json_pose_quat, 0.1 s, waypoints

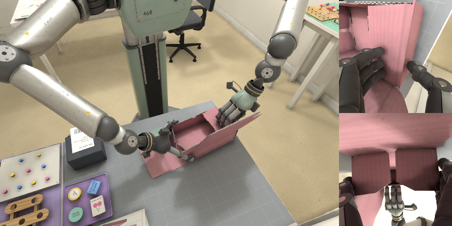R 509 -107 47, 1 82 -57, -100 2 1, 126, tips 0 -82 141, 23 78 144, 0 79 144, -23 76 145. L 531 85 73, 1 -47 -89, -3 88 -47, 39, tips 0 29 145, 23 -28 147, 0 -28 147, -23 -28 146. Base. Camera 846 -313 686, -58 27 -77, 45 89 -2
{"right": {"position": [0.509, -0.107, 0.047], "rotation": [0.330, -0.618, 0.633, 0.329], "gripper": 0.126, "thumb": [0.000, -0.082, 0.141], "index": [0.023, 0.078, 0.144], "middle": [0.000, 0.079, 0.144], "ring": [-0.023, 0.076, 0.145]}, "left": {"position": [0.531, 0.085, 0.073], "rotation": [0.001, -0.015, 0.971, -0.240], "gripper": 0.039, "thumb": [0.000, 0.029, 0.145], "index": [0.023, -0.028, 0.147], "middle": [0.000, -0.028, 0.147], "ring": [-0.023, -0.028, 0.146]}, "base": [0.000, 0.000, 0.000]}

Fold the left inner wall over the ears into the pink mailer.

{"right": {"position": [0.509, -0.106, 0.048], "rotation": [0.330, -0.621, 0.631, 0.328], "thumb": [0.000, -0.079, 0.143], "index": [0.023, 0.078, 0.145], "middle": [0.000, 0.078, 0.144], "ring": [-0.023, 0.075, 0.145]}, "left": {"position": [0.531, 0.084, 0.064], "rotation": [0.000, -0.015, 0.988, -0.151], "gripper": 0.041, "thumb": [0.000, 0.031, 0.145], "ring": [-0.023, -0.028, 0.147]}}
